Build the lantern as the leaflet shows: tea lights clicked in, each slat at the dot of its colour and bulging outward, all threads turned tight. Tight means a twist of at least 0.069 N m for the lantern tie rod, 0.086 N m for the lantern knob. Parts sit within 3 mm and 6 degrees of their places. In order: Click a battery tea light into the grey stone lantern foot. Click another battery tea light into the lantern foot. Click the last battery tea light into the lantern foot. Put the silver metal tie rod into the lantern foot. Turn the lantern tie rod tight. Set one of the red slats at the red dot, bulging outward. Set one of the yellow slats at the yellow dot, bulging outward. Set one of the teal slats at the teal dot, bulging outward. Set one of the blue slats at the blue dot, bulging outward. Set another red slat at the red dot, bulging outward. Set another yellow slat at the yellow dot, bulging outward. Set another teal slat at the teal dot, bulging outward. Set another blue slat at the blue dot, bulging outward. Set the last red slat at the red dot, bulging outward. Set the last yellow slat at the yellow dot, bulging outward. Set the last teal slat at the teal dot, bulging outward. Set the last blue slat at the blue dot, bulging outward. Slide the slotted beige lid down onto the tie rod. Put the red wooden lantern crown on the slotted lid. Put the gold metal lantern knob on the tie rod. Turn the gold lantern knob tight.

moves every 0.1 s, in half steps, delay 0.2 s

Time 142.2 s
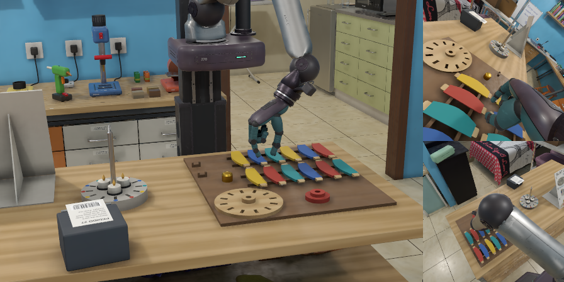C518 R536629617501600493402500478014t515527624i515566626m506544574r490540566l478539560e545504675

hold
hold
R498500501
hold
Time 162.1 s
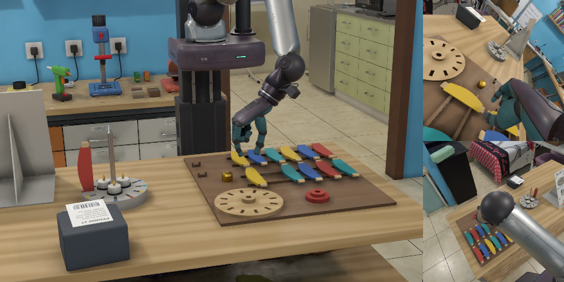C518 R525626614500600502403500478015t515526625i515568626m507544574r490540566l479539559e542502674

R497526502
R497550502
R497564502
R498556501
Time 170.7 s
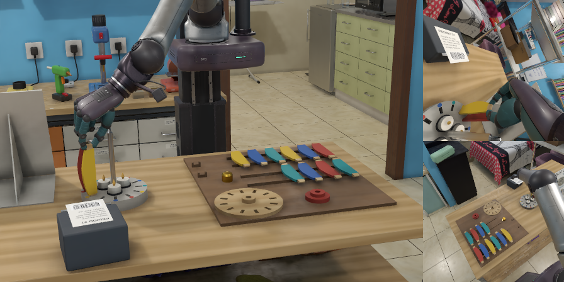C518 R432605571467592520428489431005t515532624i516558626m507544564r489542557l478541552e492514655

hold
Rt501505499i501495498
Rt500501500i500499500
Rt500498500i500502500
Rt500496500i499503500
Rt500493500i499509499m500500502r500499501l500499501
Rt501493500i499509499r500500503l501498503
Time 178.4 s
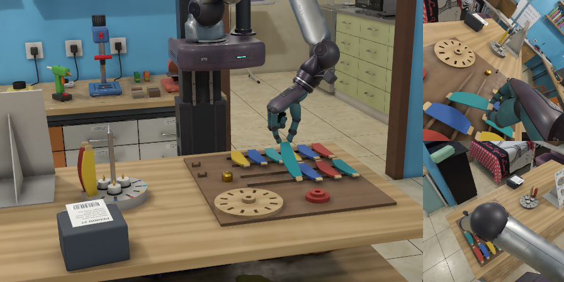C518 R548613619500600499403500478005t515532624i516560626m506544571r490540563l479540557e549497685

R498438504
hold
R498490501
hold
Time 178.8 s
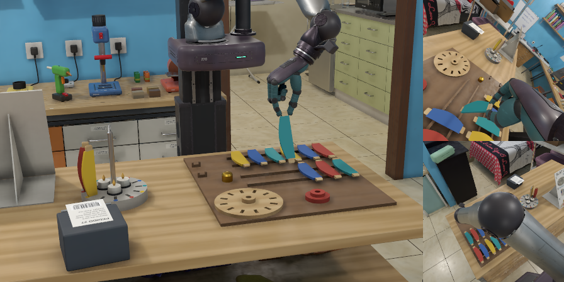C518 R548600620500600499403500478005t515532624i516560626m506544571r490540563l479540557e546490688

hold
R472490489503494501500t500506499i501495499m500500499r500501499
R443484474506486501500t500508498i501492498m500500497r500501498l500500498
R404478457508476502500r500500497
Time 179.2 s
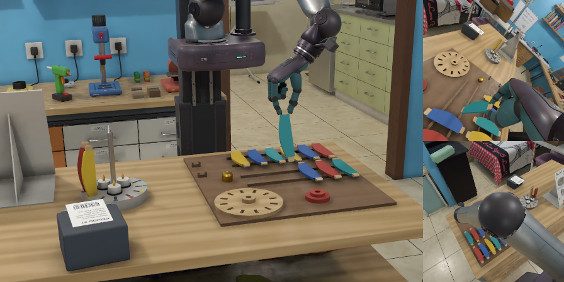C518 R548600619500600500403500477005t515532624i516560626m506544571r490540563l479540557e545489689

R377476443508468502500t501509498i501491497m500500497r500500497l500501498
R361476437509464504500m500500497r500501497l501501498
R354476434510462505500l501501498
R354476434511462507500
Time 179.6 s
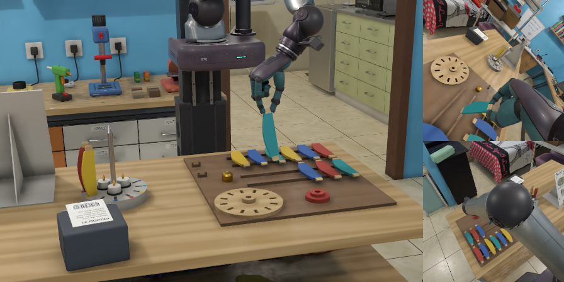C518 R531596611498600504407500463004t515532625i516559626m506544567r490541559l478541554e537486686

R354478434511460507500m500501498r500501499l500500499e422492466
R353478432511460507500
R353478432510460508500
R351476433510460508500
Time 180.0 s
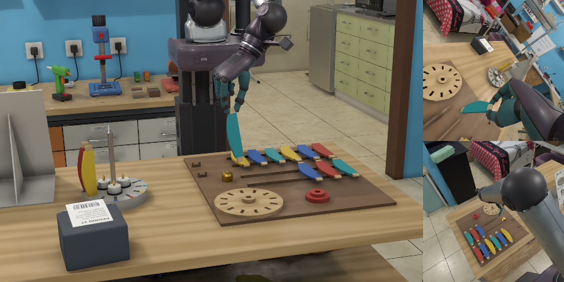C518 R508593600493599511417500444004t515532625i516559626m507545565r490542558l478541553e525484680

R354478434508460509500
R354478434508460509500
R354478434508460509500
R352478435506460510500
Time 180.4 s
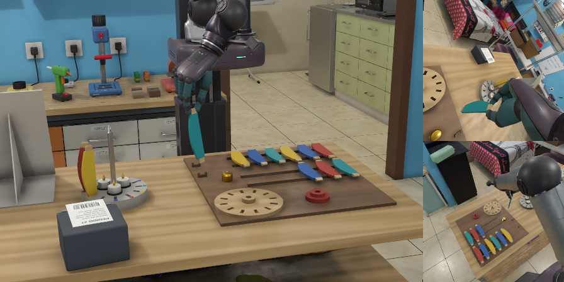C518 R485590589486598514432500427004t515532625i516559626m507545564r490542558l478541553e512485675

R352478435506460510500
R355480435505460511500e391532474
R355484435505462511500e387540474
R359502438505464511500e389554473
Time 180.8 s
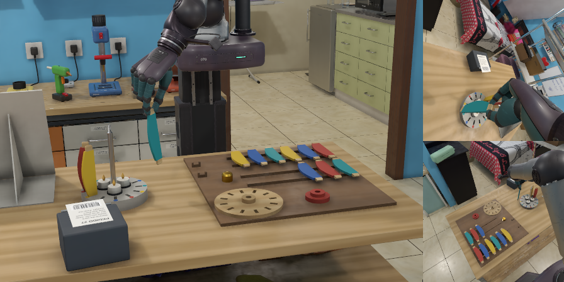C518 R462586577477596514449501414004t515532625i516559626m507545564r490542558l478541553e497489670

R369526443502468511500e398568470
R403556459503476508500
R443572477
R477560491
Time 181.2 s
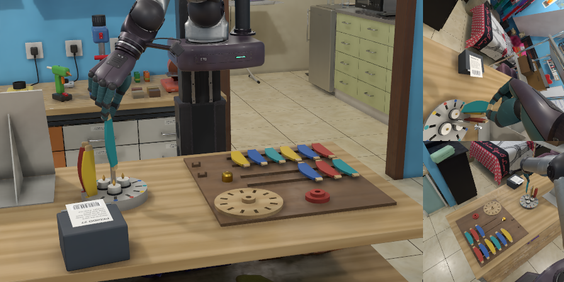C518 R443588568470595512464501407004t515532625i516559626m507545564r490542558l478541553e484495667

hold
hold
hold
hold
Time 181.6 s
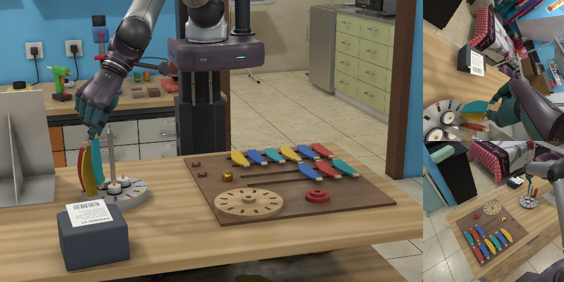C518 R438597566468594511468501405004t515532625i516559626m507545564r490542558l478541553e478503663

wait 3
R502498503
R503498505
hold
R502498503
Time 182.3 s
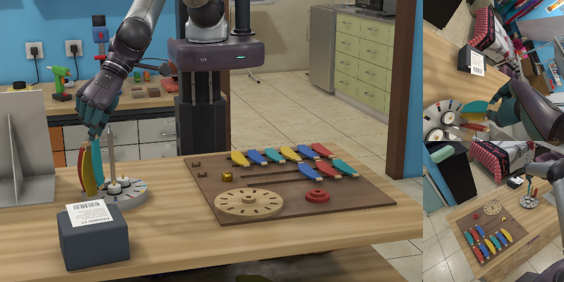C518 R438597566468594511468501405004t515532625i516559626m507545564r490542558l478541553e478504663

hold
Rt502509498i501492498r500500499
hold
R502506503497500502500
R506522506492502505500
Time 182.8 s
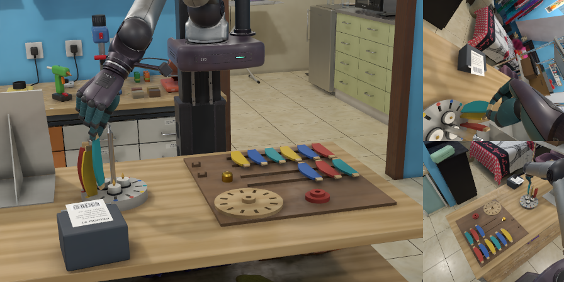C518 R438597566468594511468500405004t515533625i516559626m507545564r490542558l478541553e479503663

R508530509490502506500
hold
hold
hold
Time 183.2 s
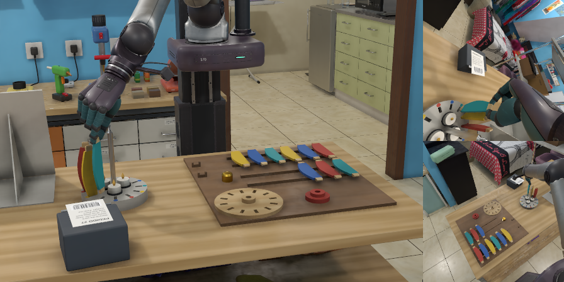C518 R438600566467594509467497406004t516533625i516559626m507545564r490542557l478541552e482504662

hold
hold
R499498503501496502500
R499498503503494501500
R499498503503494501500
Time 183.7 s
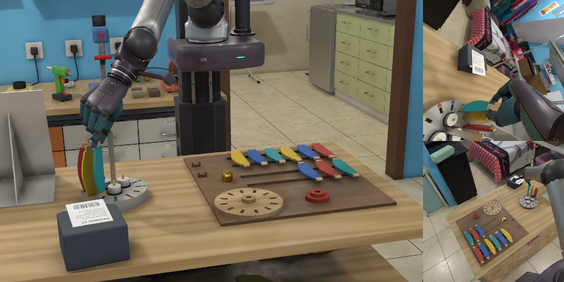C518 R439601567466594507467495406004t516533625i516559626m507545564r490542557l478541552e484504661

hold
hold
hold
hold
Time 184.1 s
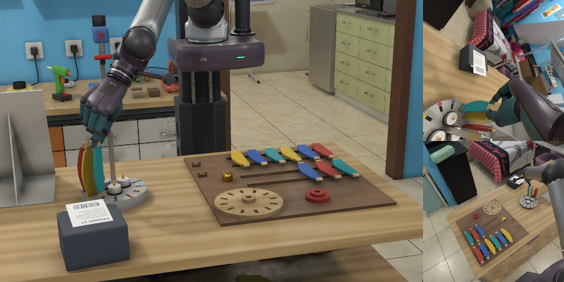C518 R439601567465593507470496405004t516533625i516559626m507545564r490542557l478541552e483504662

R499500503500498500500
R500502504
R500504504
R500506504
R501508502
R501512502
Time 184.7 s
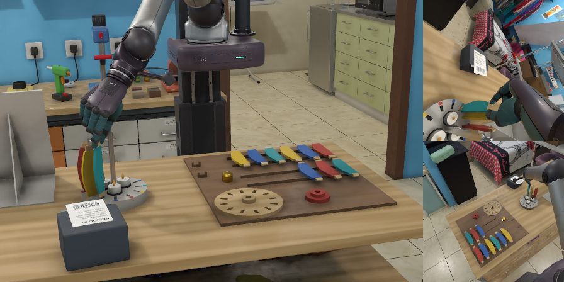C518 R439601567465593507471496404004t516533625i516559626m507545564r490542557l478541552e482504662

R501512502
R501514502
R501514502t500508497
R501514502
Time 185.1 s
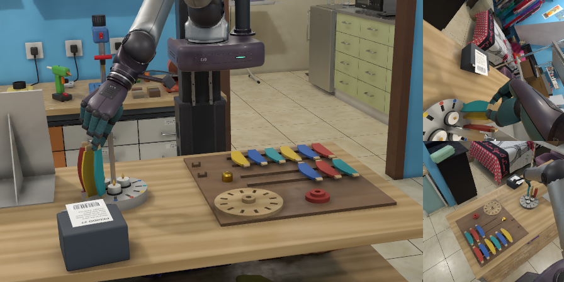C518 R439603567465593507471496404004t516533625i516559626m507545564r490542557l478541552e483505661

R499510503
hold
R499498503
hold
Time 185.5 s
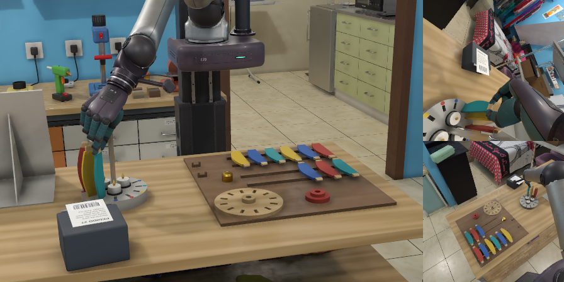C518 R439605567465593507471496404004t515533624i516559626m507545564r490542557l478541552e483506660

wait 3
R502498503
Rt501505499i501495498
Rt500501500i500499500
R499498503t500498500i500502500
Rt500496500i500504500
R499498503t500492499i499509499m500500502r500499502l500499501
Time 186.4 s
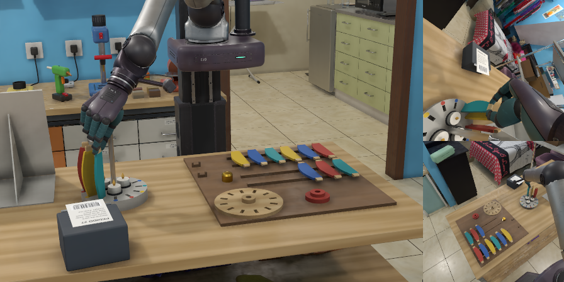C518 R439605567465593507471496404006t515532625i515560626m507545564r490542557l478541552e483506660

Rt500493500r500499504l501498503
Rt500498500i499504500m500498505
Rm500499504l501498503
Ri500499500r500500502l500500502
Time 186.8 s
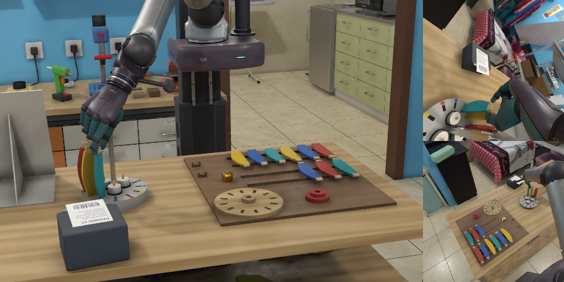C518 R439605567465593507471496404017t515525624i515568625m507545566r490541560l479540554e483506660

Rm500500502r500500502l500500502
R501496502m500500502r500500502l500500502
R501494502m500500502r500500502
R501478502m500500502r500500502l500500502
R499450503m500500502
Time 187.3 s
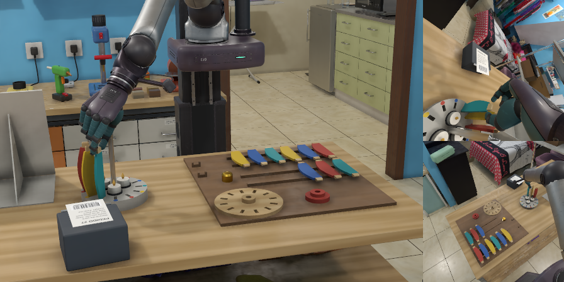C518 R439605567465593507471496404014t515526624i515568626m507543570r490541563l479539557e483506660

R511420510501504502500m499500502r500499502
R532396520502512503500m499500502
R566404537503522505500
R599442551503530505500i500499500
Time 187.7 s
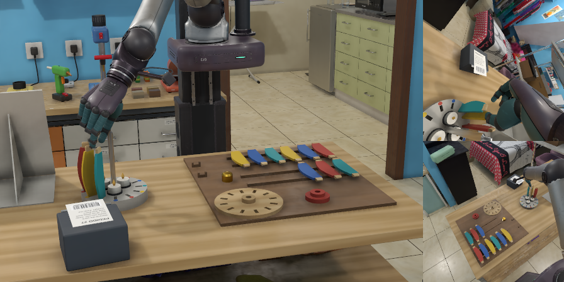C518 R439597567465593508470496405014t515526624i515568626m506543573r490540566l479539559e484500664

R624490566506538506500e617470513
R633526572506540506500e621492504
R637546574507542507500e618508499
R635552575507544507500e612520498
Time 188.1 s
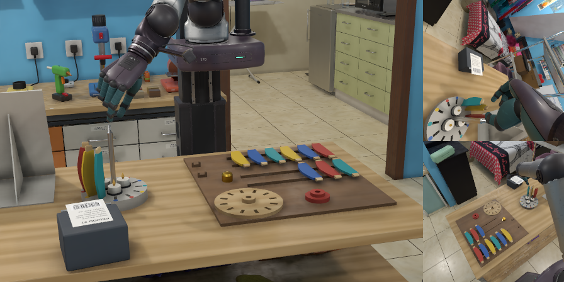C518 R454589575464592515455497411014t515526624i515568626m506543574r490540566l479539559e501493667

R635556575507544507500e602528497
R635556575507544507500e594536495
R635558575509542506500e584542494
R635558575509542506500e578546493
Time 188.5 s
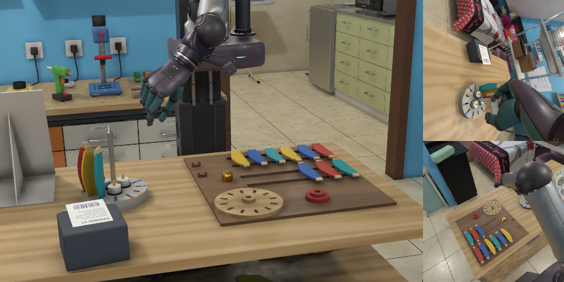C518 R475597588466590526436498423014t515526624i515568626m506543574r490540566l479539559e518496667

R635558575510542505500
R635556575510544505500
R634556574509544504500
R634556574509544504500
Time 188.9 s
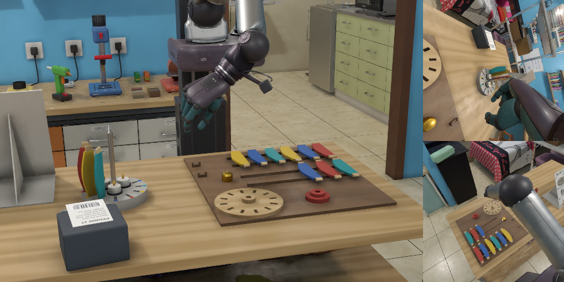C518 R497606600470588537420498440014t515526624i515568626m506543574r490540566l479539559e530503667

R632558575508542502500
R632560575510542501500
R619562569510538501500
R597562557507532500500
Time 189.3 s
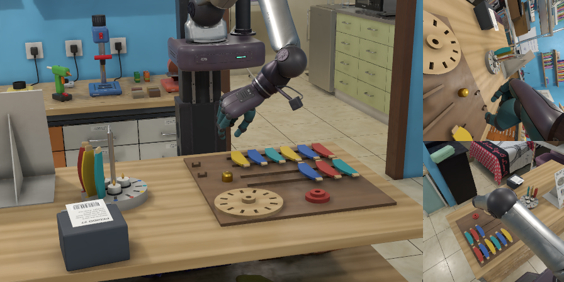C518 R516614611477586546409499458014t515526624i515568626m506543574r490540566l479539559e537510667

R566554541507522500500
R537536524
R515518512502506499500
hold
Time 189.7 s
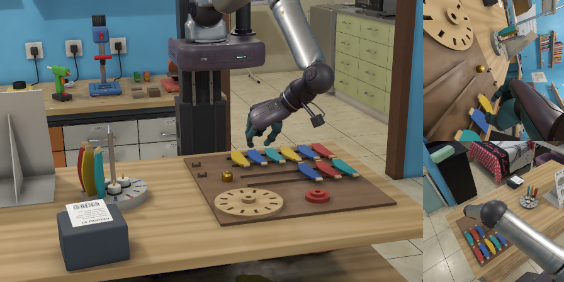C518 R534624621486583554403499476014t515526624i515568626m506543574r490540566l479539559e544522665

R499500503
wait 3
R496498500
R493498500
hold
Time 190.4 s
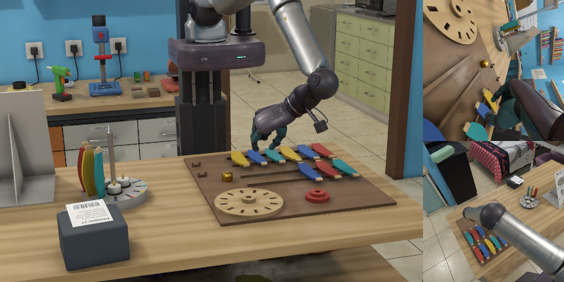C518 R536626622488583554402500478014t515526624i515568626m506543574r490540566l479539559e545523665

hold
hold
hold
R498526504
R496550505
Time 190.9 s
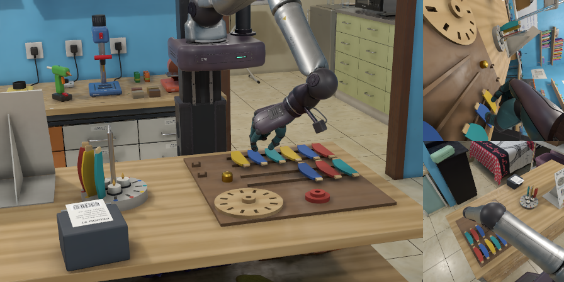C518 R535626622488583554402500478014t515526624i515568626m506543574r490540566l479539559e544523665

R496564505e500552486
R498556504e495546484
R498536504e495532489
hold
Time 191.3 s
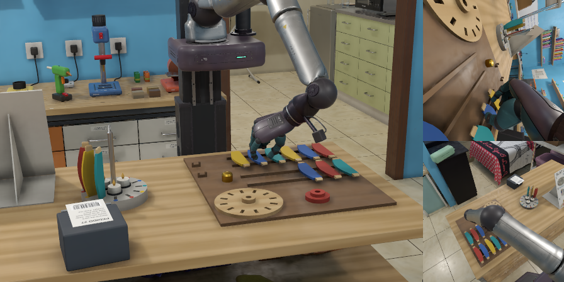C518 R535633622487583554402500478014t515526624i515568626m506543574r490540566l479539559e545527664

hold
R498500501
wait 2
Rt500505500i500494500
hold
Ri500493500
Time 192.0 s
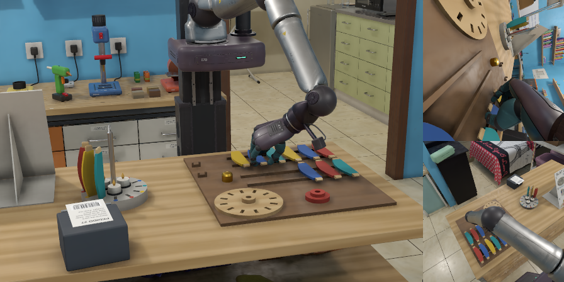C518 R535636622488583554402500478014t515526624i515568626m506543574r490540566l479539559e544531663

Rt500504500i501493500
Rt500504500i501493500
Rt500501500i500497499
Rt500503499i500496498m500500499r500500499l500500499
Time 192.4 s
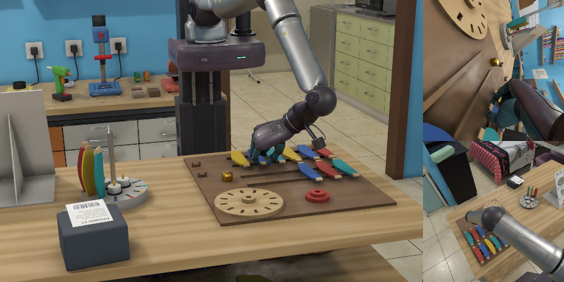C518 R535636622488583554402500478006t515531624i515560626m506543574r490540566l479539559e544531663

Rm500500498r500500498l500501498
R498490501r500500497
R498476501t501503499m500500497l501501498
R498446501
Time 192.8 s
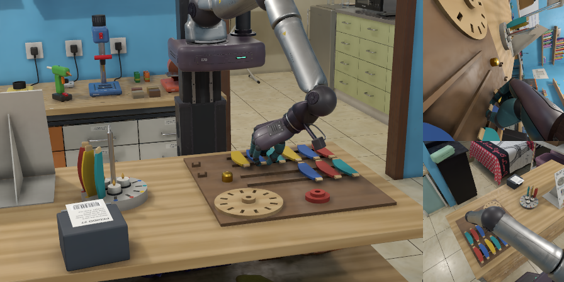C518 R535636622488583554402500478005t515531625i516559626m506543573r490540565l478539558e544531663

R497414502
R497380502
R497356502
R498352501
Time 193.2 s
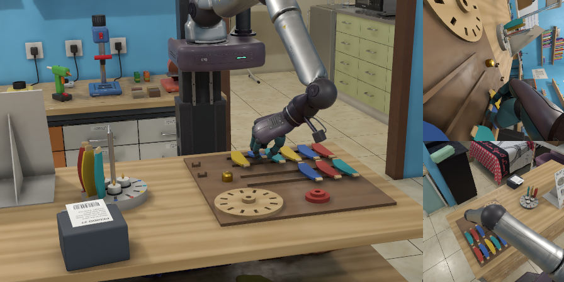C518 R535628622488583554402500478006t515530624i516558625m506544571r490540563l479540557e544522665

R498364504
R498396504
R497438502
hold
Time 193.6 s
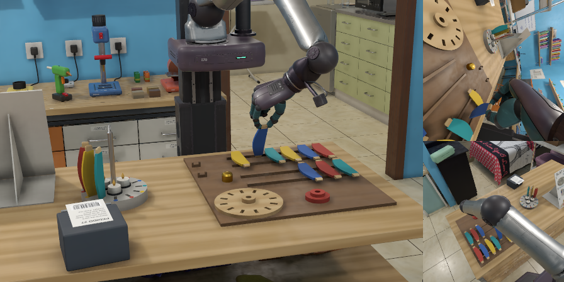C518 R535608622488584554402500478006t515530624i516558625m506544571r490540563l479540557e542510670

hold
hold
hold
R474492488497490499500t500506498r500501499
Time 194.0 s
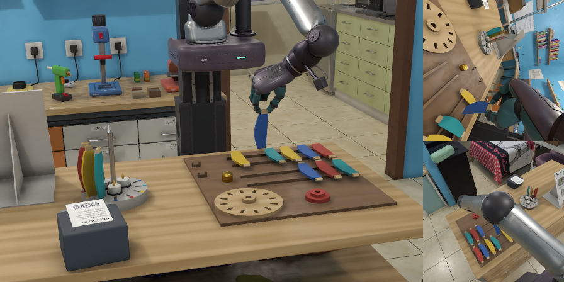C518 R535600622488583554402500478005t516531624i516558625m506544571r490540563l479540557e541506672

R446484470496476498500t500508498i501495499m500500498r500501498l500500498
R410480448492458498500m500500497r500500497
R385480433490442495500i501493498r500500497l500500498e456448509
R369482424487434494500m500500497l500501498e445442511
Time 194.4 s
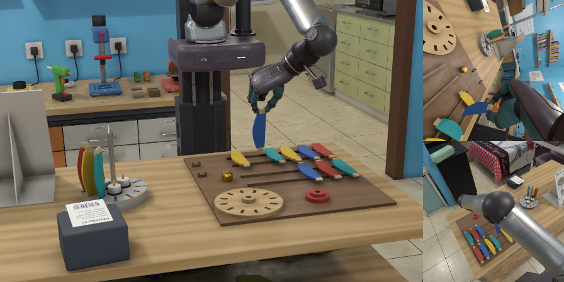C518 R532599620485584553404500474004t515532624i516558625m506544570r490541562l479540556e540504672

R362482419486428492500m500500497r499501498
R359484419487428491500
R357484420487426491500
R357484420488426489500m500501499r500501499l500500499
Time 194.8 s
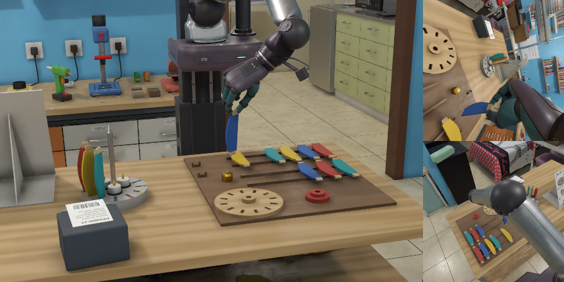C518 R510596606471588539420500440003t515533624i516558625m506544566r490541559l479541553e530494674

R357484420490426488500
R357484420491426486500
R355484421491428486500
R358484422493428485500
